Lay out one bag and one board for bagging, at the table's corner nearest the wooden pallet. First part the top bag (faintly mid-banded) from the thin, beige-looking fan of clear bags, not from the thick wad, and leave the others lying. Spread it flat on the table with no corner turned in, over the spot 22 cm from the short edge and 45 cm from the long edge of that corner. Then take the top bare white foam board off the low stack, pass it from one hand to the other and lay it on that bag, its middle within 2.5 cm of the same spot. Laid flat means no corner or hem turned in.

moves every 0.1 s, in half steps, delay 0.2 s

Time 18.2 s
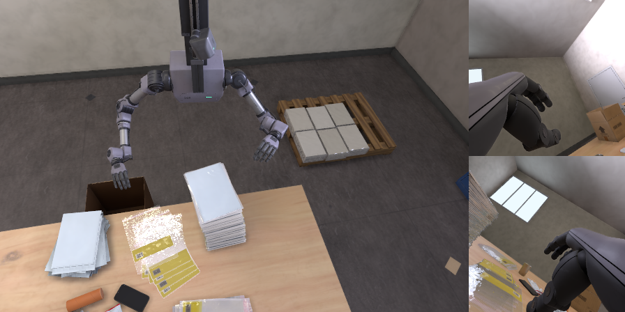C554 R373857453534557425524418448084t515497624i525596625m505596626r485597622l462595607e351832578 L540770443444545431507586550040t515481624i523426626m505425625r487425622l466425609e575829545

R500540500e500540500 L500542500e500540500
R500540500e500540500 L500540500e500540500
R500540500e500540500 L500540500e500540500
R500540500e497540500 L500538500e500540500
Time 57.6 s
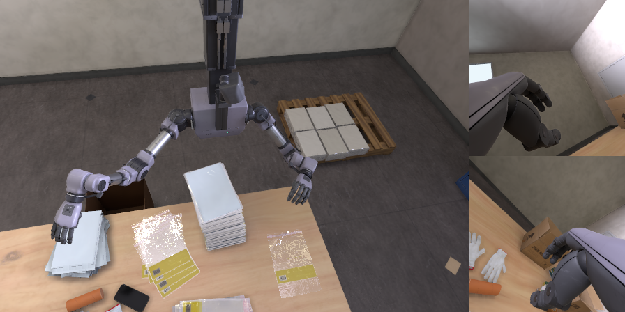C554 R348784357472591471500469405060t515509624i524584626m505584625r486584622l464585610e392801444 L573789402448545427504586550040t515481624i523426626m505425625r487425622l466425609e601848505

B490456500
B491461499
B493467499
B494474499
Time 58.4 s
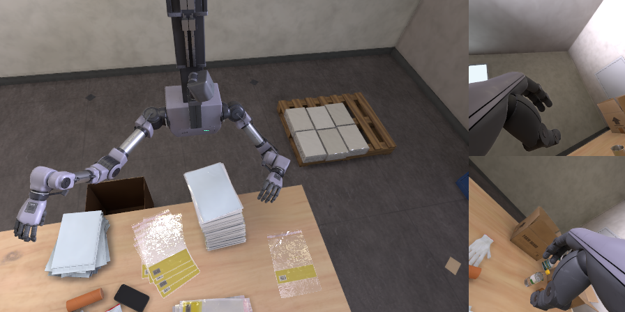C554 R319784359472591471500470405060t515509624i524584626m505584625r486584622l464585610e363801446 L544789403448545427504586550040t515481624i523426626m505425625r487425622l466425609e572848506

hold
hold
hold
hold
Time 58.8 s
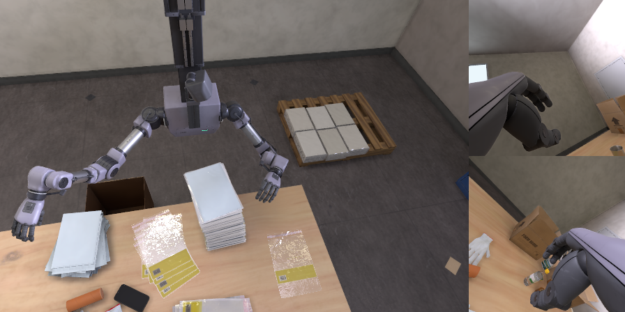C554 R318784359472591471500470405060t515509624i524584626m505584625r486584622l464585610e362801446 L543789403448545427504586550040t515481624i523426626m505425625r487425622l466425609e572848506

hold
hold
R501528501505498507500
R500558503509498514500
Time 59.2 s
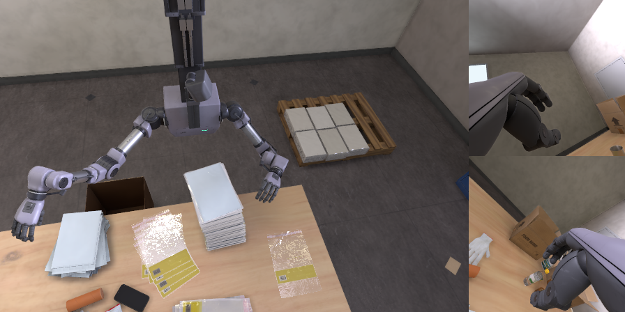C554 R318784359472591471500470405060t515509624i524584626m505584625r486584622l464585610e362801446 L543789403448545427504586550040t515481624i523426626m505425625r487425622l466425609e572848506

R499588504515498516500
R500600506518496519500
R500608506519494520500
R500610506518494519500
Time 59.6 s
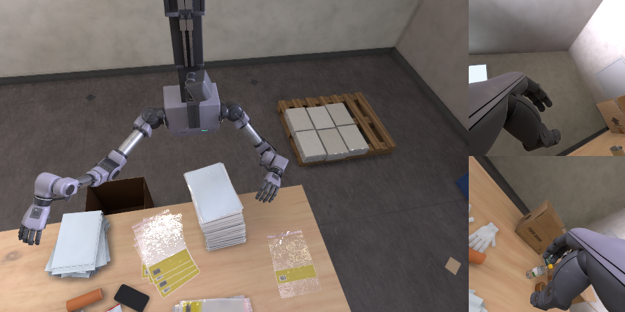C554 R318801360461590479505479402060t515509624i524584626m505584625r486584622l464585610e361812450 L543789403448545427504586550040t515481624i523426626m505425625r487425622l466425609e572848506

R499608507515494519500
R499612507516494521500
R500610508514494521500
R500608508512494519500
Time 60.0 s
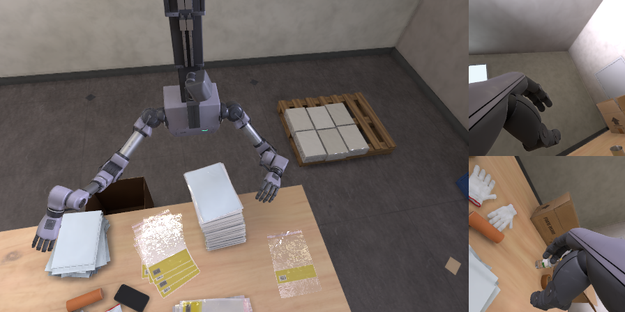C554 R317824362449585488511493401060t515509624i524584626m505584625r486584622l464585610e360826456 L543789403448545427504586550040t515481624i523426626m505425625r487425622l466425609e572848506

R500606508512494516500
R500608508511492515500
R499604507506492514500
R499600507506494511500
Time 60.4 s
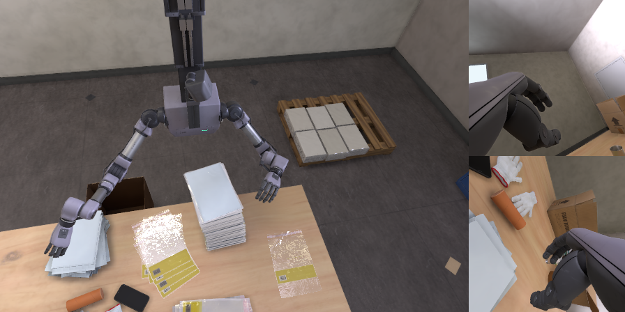C554 R317847364438578492517503401060t515509624i524584626m505584625r486584622l464585610e361838463 L543789403448545427504586550040t515481624i523426626m505425625r487425622l466425609e572848506

R499582504503496508500
R500566500
R500554500499498501500
R501550501
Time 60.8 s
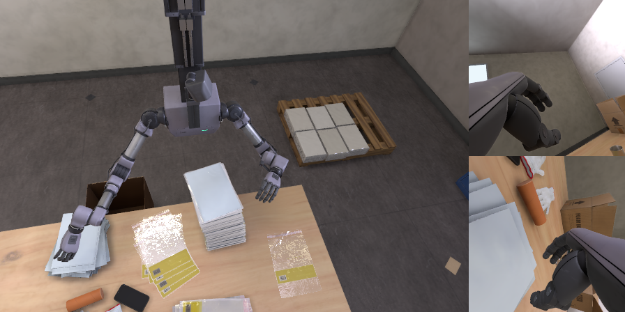C554 R316865365434574492520507402060t515509624i524584626m505584625r486584622l464585610e364845467 L543789403448545427504586550040t515481624i523426626m505425625r487425622l466425609e572848506

R500542500
R500534500
R501524499
R500518500
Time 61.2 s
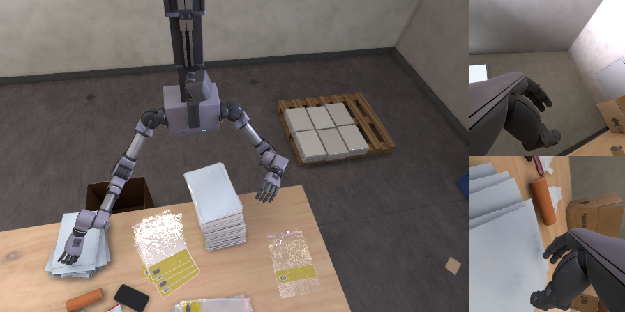C554 R316875365434574491520506402060t515509624i524584626m505584625r486584622l464585610e365847469 L543789403448545427504586550040t515481624i523426626m505425625r487425622l466425609e572848506

R500512500
R500506500
hold
hold
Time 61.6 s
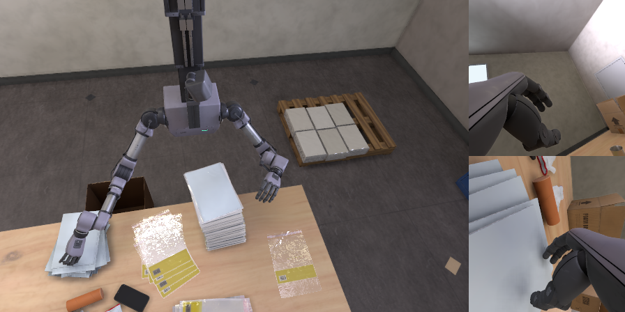C554 R316877365434574491520506402059t515509624i524583625m505584625r486584622l464585610e366848469 L543789403448545427504586550040t515481624i523426626m505425625r487425622l466425609e572848506

R500502500
R501500496i500502500
R502496486
R503494476
R503494470
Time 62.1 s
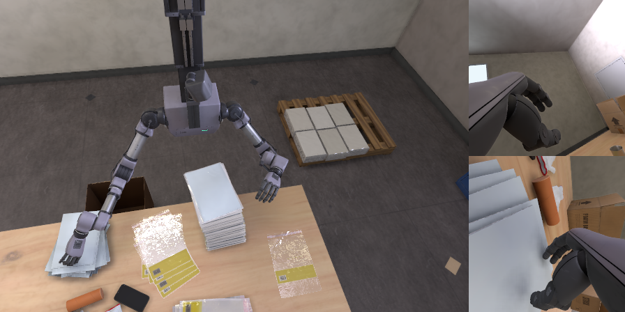C554 R316877364434574491520506402060t515509624i524584625m505584625r486584622l464585610e367847467 L543789403448545427504586550040t515481624i523426626m505425625r487425622l466425609e572848506

R504498472i500499500
R503504479i500499500
R501508493
R498508509
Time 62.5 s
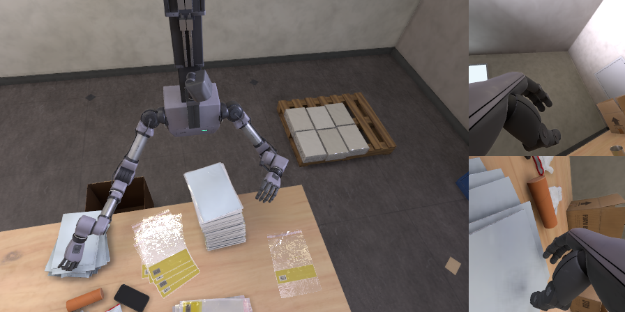C554 R317877358434574491520506402060t515509624i524584625m505584625r486584622l464585610e371843460 L543789403448545427504586550040t515481624i523426626m505425625r487425622l466425609e572848506

R497506521
R497502527
R497500530
R496500531
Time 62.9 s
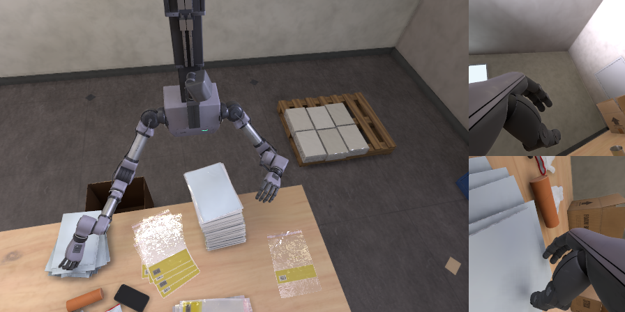C554 R317878361434574491520506402060t515509624i524584625m505584625r486584622l464585610e369845464 L543789403448545427504586550040t515481624i523426626m505425625r487425622l466425609e572848506

R497500533
R496500531
R496500531
R494498530
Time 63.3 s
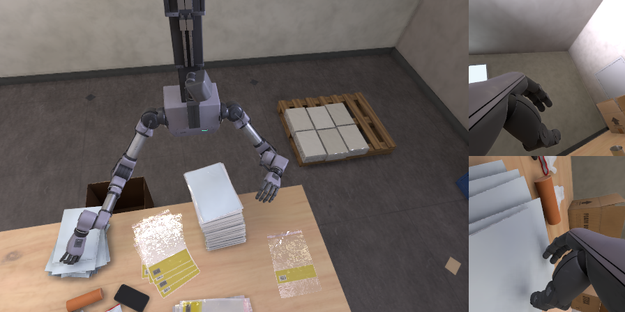C554 R316878368434574491520506402060t515509624i524584625m505584625r486584622l464585610e364849472 L543789403448545427504586550040t515481624i523426626m505425625r487425622l466425609e572848506

R497494527
R498484520
R498474511
R499468504
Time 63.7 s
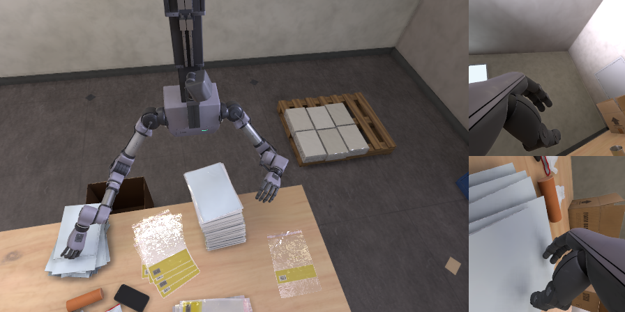C554 R315876374434574491520506402060t515509624i524584625m505584625r486584622l464585610e359850479 L543789403448545427504586550040t515481624i523426626m505425625r487425622l466425609e572848506

R499468501
R500474500
R500486500
R500492500
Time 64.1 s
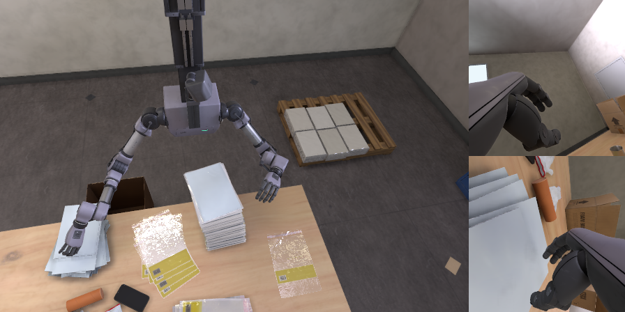C554 R315870374434574491520506402060t515509624i524584625m505584625r486584622l464585610e356848479 L543789403448545427504586550040t515481624i523426626m505425625r487425622l466425609e572848506

hold
hold
hold
R492500506490490502500t500504500i500497500m500497500r500497500l501497500
R484500512480480501500t500507500i499493500m500495500r500495500l501494500
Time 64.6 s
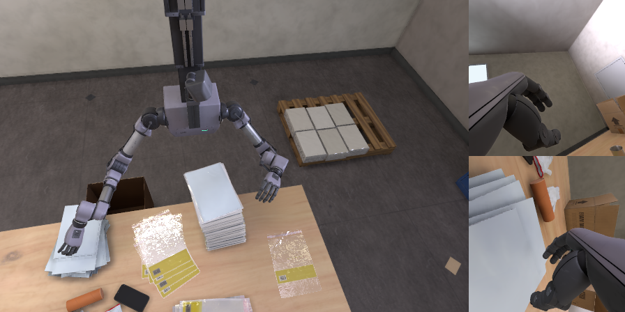C554 R315869374434574491520506402060t515509624i524584625m505584625r486584622l464585610e356848479 L543789403448545427504586550040t515481624i523426626m505425625r487425622l466425609e572848506

R482498519477476501500t500505500i500495500m500495500l502491500
R485494519477474501500t500504500i500495500m500495500r500495500l501496500
R489494517480472498500t500504500i500496500m500495500r500495500l501496500
R491492519481470497500m500496500
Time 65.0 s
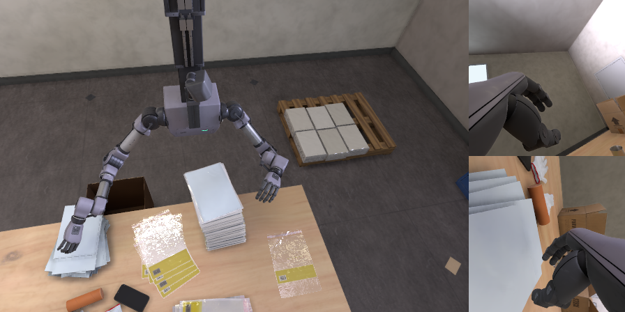C554 R312868376435571472533494406049t515514624i523579626m505579625r486580622l466577610e344844493 L543789404448545427504586550040t515481624i523426626m505425625r487425622l466425609e572848506

R494492521483470495500t501500500i500499500m500499500
R498494523484470491500t500504500i500497500m500499500
R501496523485472486500t500501500i500499500
R498496523485474484500t500502500i500498500
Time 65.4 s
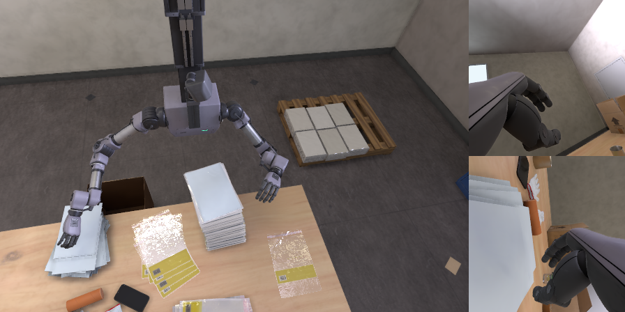C554 R311866380445568450552481417043t515517624i523575626m505575625r487575622l466575610e331831505 L543789403448545427504586550040t515481624i523426626m505425625r487425622l466425609e572848506

R497494524485476481500i500501500
R500492527485476478500
R500492530483478474500
R497494536482482472500
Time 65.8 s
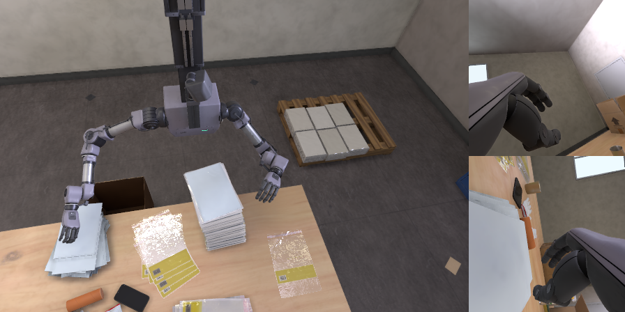C554 R312865384465567434563465431040t515519624i523574626m505574625r487575622l466575610e324816509 L543789403448545427504586550040t515481624i523426626m505425625r487425622l466425609e572848506

R496492540483482471500
R498490544483484471500
R495488550482484470500
R495486555482484470500
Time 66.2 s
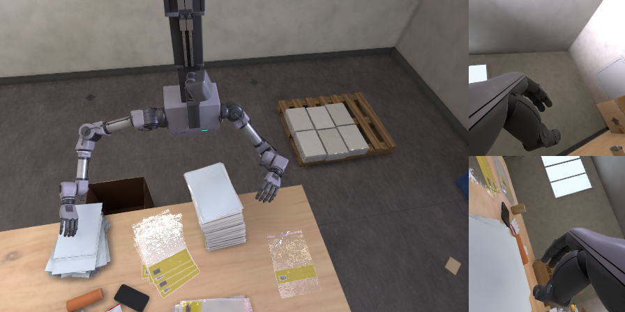C554 R312863391489562423562444446040t515519624i523575626m505574625r487575622l466575610e322810510 L543789403448545427504586550040t515481624i523426626m505425625r487425622l466425609e572848506

R495486561483486468500
R497488565483486468500
R497490568483490468500
R499492572480494468500
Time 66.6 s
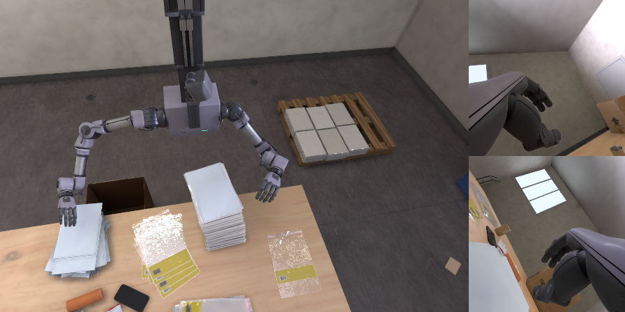C554 R312860403511552415552424460040t515519624i523575626m505574625r487575622l466575610e322811514 L543789403448545427504586550040t515481624i523426626m505425625r487425622l466425609e572848506

R501494569479498470500
R501498566478504471500
R504500564475512474500
R504500561475518477500
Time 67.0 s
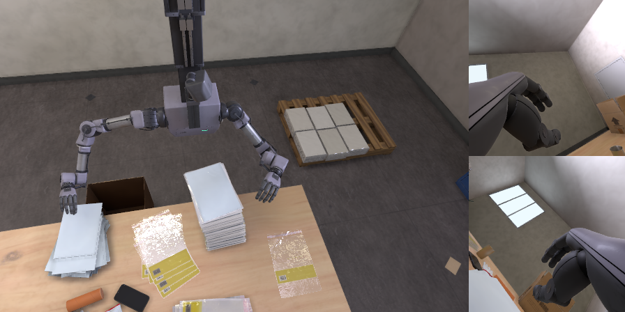C554 R312858418524535409534410474040t515519624i523575626m505574625r487575622l466575610e322812519 L543789403448545427504586550040t515481624i523426626m505425625r487425622l466425609e572848506

R505500556476520478500
R505502554478522480500
R506504552479524481500
R506510552482528484500
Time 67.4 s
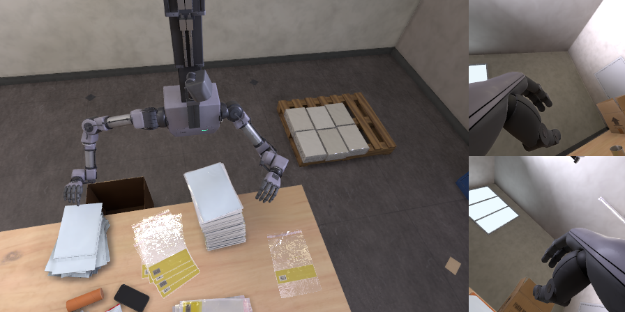C554 R312857431515514402515402488040t515519624i523575626m505574625r487575622l466575610e323814526 L543789403448545427504586550040t515481624i523426626m505425625r487425622l466425609e572848506

R509522549490530488500
R510538548497532489500
R513558542502532491500
R513572533507530495500
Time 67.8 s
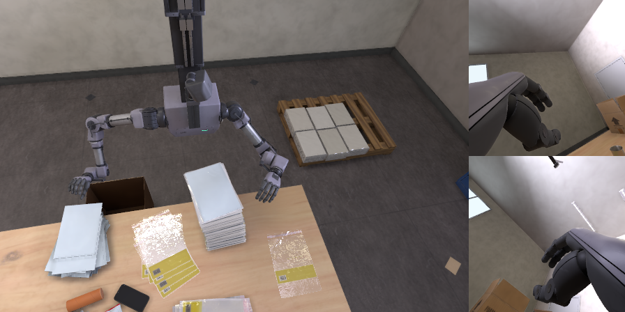C554 R312860442495503400502400497040t515519624i523575626m505574625r487575622l466575610e326819535 L543789403448545427504586550040t515481624i523426626m505425625r487425622l466425609e572848506

R509574517508524497500
R504570501510518498500
R501552490506512500500
R498536485503508500500
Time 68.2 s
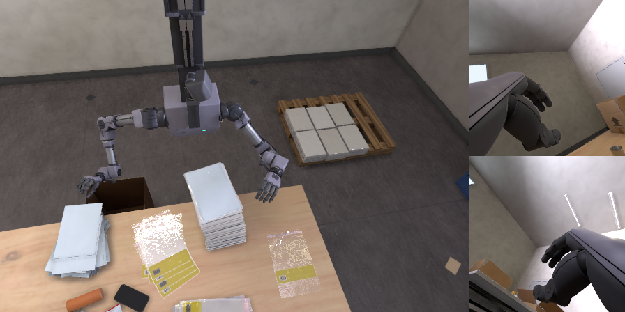C554 R314875448474508404497400493040t515519624i523575626m505574625r487575622l466575610e337836545 L543789403448545427504586550040t515481624i523426626m505425625r487425622l466425609e572848506

R497520486500504500500
R497512489
hold
hold
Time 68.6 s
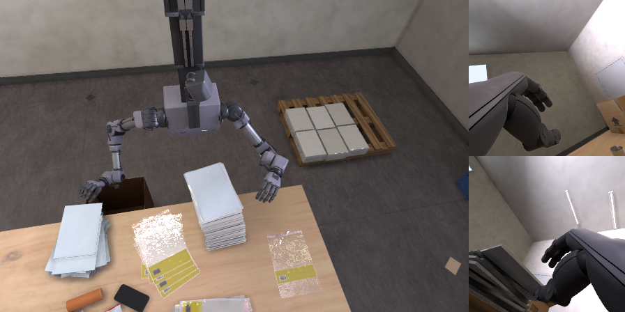C554 R313883445469509405497400492040t515519624i523575626m505574625r487575622l466575610e342844544 L543789403448545427504586550040t515481624i523426626m505425625r487425622l466425609e572848506

hold
R498500496t500503500i500496500m500497500r500496500l500498500
R497500492t500505500i499495500m500495500r500495500l501496500
R495500485t500505500i499495500r500494500
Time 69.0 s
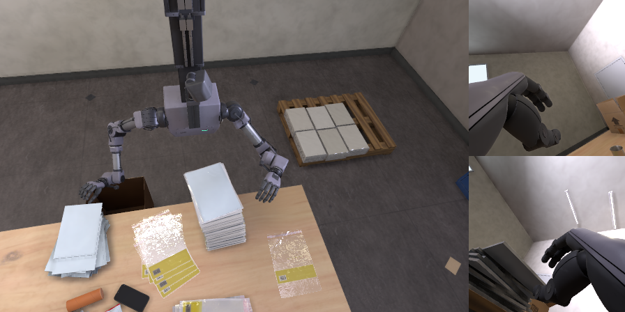C554 R313883445469509405497400491040t515519624i523575626m505574625r487575622l466575610e342844544 L543789403448545427504586550040t515481624i523426626m505425625r487425622l466425609e572848506

R493500478t500504500i500496500m500496500r500496500l501496500
R492498471t500503500m500499500l501497500
R489500468t501510498i500494499m500497500
R490500469t500500499i500499500m500500501
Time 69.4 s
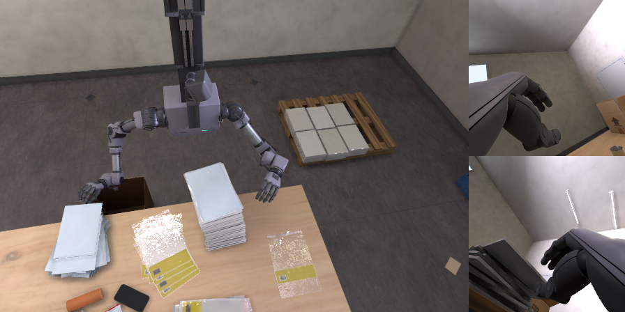C554 R312883441469509405497400492029t515525624i522568626m505569625r487569622l467570610e343846541 L543789403448545427504586550040t515481624i523426626m505425625r487425622l466425609e572848506

R492500473t500504499i500497499m500498500r500496500l501496500
R492500479t499497501i500500501r500498500l500498500
R494500486t500501501i500496500m500495499r500495500l501496500
R498500493t500502501i500496500m500495500r501494500l501494500
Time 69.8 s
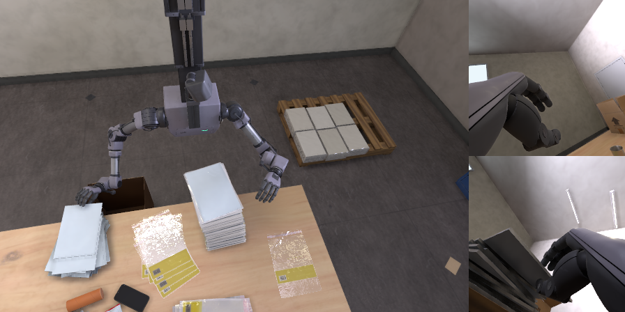C554 R310883434469509405497400492022t515529623i522565625m505567626r488566622l468567610e344848537 L543789403448545427504586550040t515481624i523426626m505425625r487425622l466425609e572848506

Rt500504500i499494500m500495500
Rt500504500i500495500m500495500r501494500l501494500
R500500500t500504500i500495500m500495500r501494500l501494500
Rt500504500i499494500m500495500r501494500l501494500
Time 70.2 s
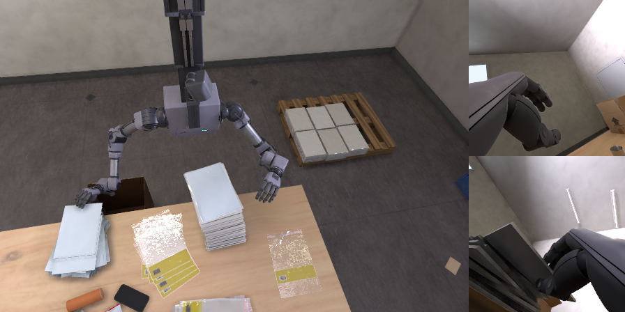C554 R310883433469509405497400491015t515531624i522560626m505562625r488560622l469561610e344849536 L543789403448545427504586550040t515481624i523426626m505425625r487425622l466425609e572848506

Rt500504500i500495500m500495500r501494499l501494500
Rt500505500i499494500m500495500
Rt500505500m500495500
Rt500504499i500496499m500499500r500499500l501497499
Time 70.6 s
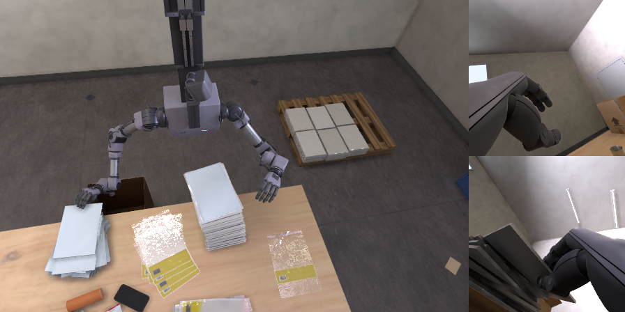C554 R310883433469509405497400491004t515535624i521554626m505555625r489553622l471554610e344849536 L543789403448545427504586550040t515481624i523426626m505425625r487425622l466425609e572848506

Rt501512495i499493496m500499498
Rt502520492i499489495m500497497r500498499
Rt502521491i499488494m500496497r500497499l500499500
Rm500495498l500499500
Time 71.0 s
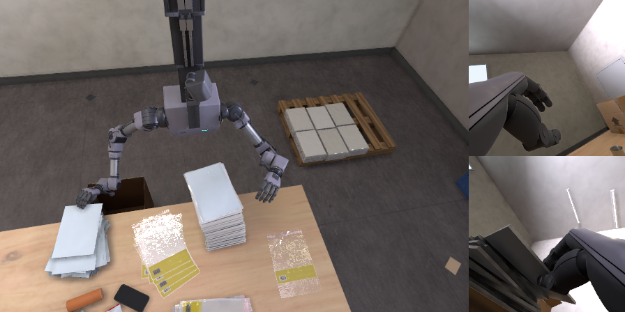C554 R310883433469509405497400491001t515537624i521553626m505554625r489553622l471550609e344849536 L543789403448545427504586550040t515481624i523426626m505425625r487425622l466425609e572848506

Rt503520492
Rr500496498l500499500
hold
R500500500
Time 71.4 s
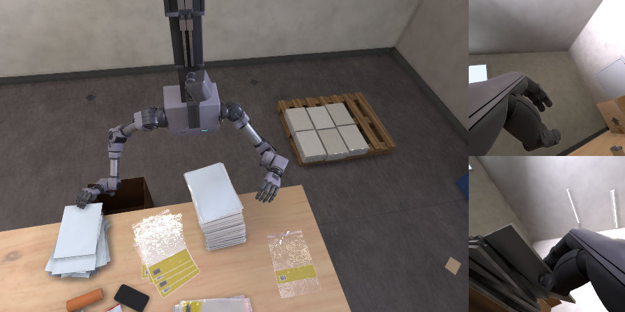C554 R310883433469509405497400492000t515538624i521553625m505553625r489553622l471549609e344849536 L543789403448545427504586550040t515481624i523426626m505425625r487425622l466425609e572848506

R500496500
R500492500
R500484500
R499476501
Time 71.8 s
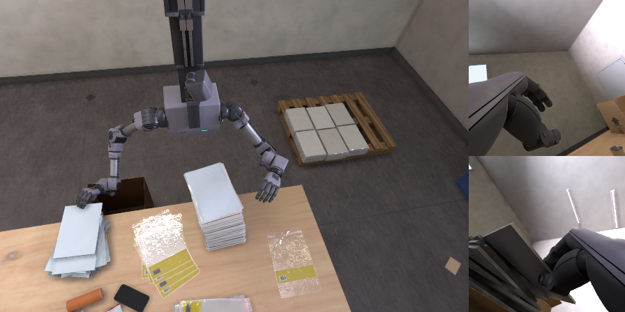C554 R310882433469509405497400492000t515538624i521553625m505553625r489552621l472549609e343848536 L543789403448545427504586550040t515481624i523426626m505425625r487425622l466425609e572848506

R499464501
R497450500499498501500
R498426496493496505500
R502406491486496506500
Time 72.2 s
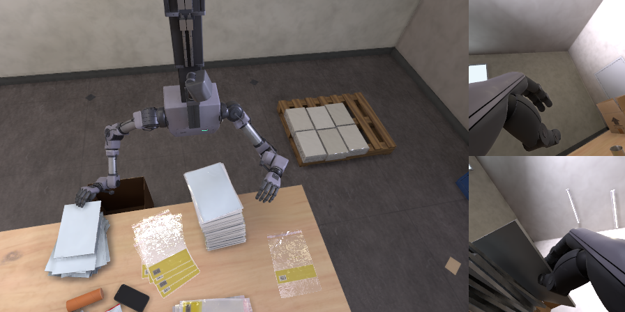C554 R309876433470509405497400492000t515538624i521553625m505553625r489552621l472549609e336838537 L543789403448545427504586550040t515481624i523426626m505425625r487425622l466425609e572848506

R515402484478496507500
R529404478473494505500
R544410476469492501500
R553412472466490499500i499486494m500496498
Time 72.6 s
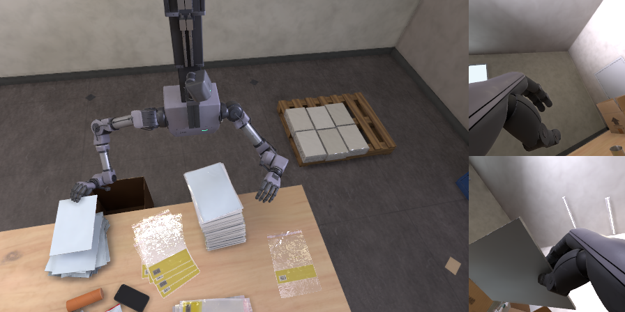C554 R311856431472497404501400503000t515539624i521553625m505553625r489552621l472549609e326822529 L543789403448545427504586550040t515481624i523426626m505425625r487425622l466425609e572848506

R558418469467486497500
R562422468472480496500
R568428467476474494500
R571436467481470494500
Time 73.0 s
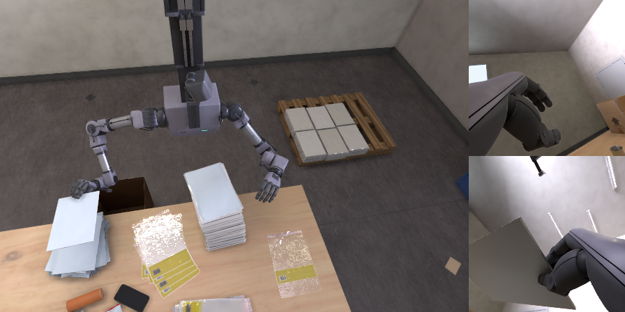C554 R324837425481476405498403525000t515539624i521553625m505553625r489552621l472549609e325820523 L543789403448545427504586550040t515481624i523426626m505425625r487425622l466425609e572848506

R574444470486464495500
R571450473490462496500
R567456475494462497500
R566458476499462499500
